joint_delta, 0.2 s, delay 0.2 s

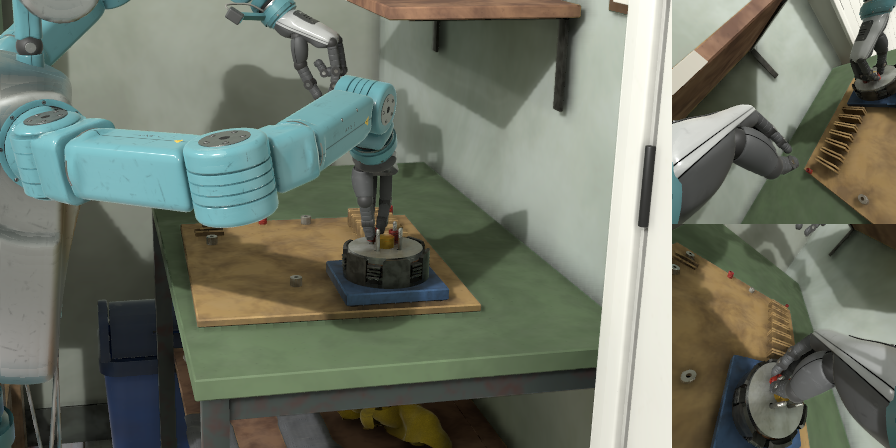R joints 118 70 -92 107 102 -60 -9, 555 -280 97, 0 0 -100, 69 72 0, 6, tips 14 35 125, 24 56 126, 6 56 126. L joints 147 25 -113 89 -70 43 -159, 623 27 235, 13 -12 -98, -74 66 -17, 1, tips 16 -35 124, 16 -59 125, 7 -43 74. Torso joints 136. Base. Camera -154 -1614 561, 42 86 -29, 90 -44 1

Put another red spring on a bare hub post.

R495501499500498505498494t500506499i499497499m500498499 L500500500500500500500501t500501500i500500500m500500500 B500500500
